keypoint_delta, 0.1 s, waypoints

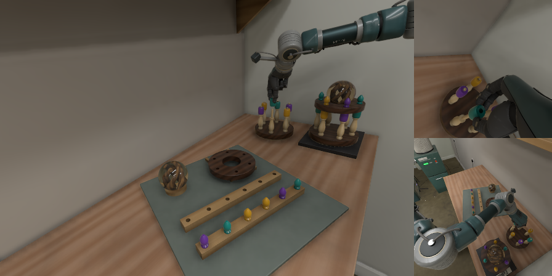R 249 238 796, 0 100 1, 8 -1 100, 19, tips 15 29 124, 24 63 125, 7 62 125, -10 43 56, -22 41 51. Base. Camera 421, -4 44 90, 100 9 0

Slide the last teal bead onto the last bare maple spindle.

R499510500503501514500501485t501510498i499494498m499496498r500499500l500500500 B500500500
